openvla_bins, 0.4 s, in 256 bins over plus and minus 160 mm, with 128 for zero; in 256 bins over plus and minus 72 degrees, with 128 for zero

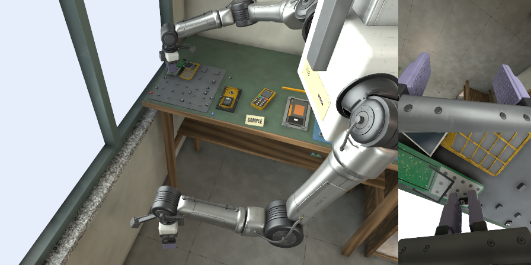R -128 -297 1466, -2 67 74, 35 70 -62, 14. L -94 314 1025, -1 67 74, -4 -74 67, 94. Base. Camera 1787, 1 -67 -74

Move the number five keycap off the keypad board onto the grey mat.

168 114 125 127 128 128 27 128 128 128 128 128 128 255 128 128 128
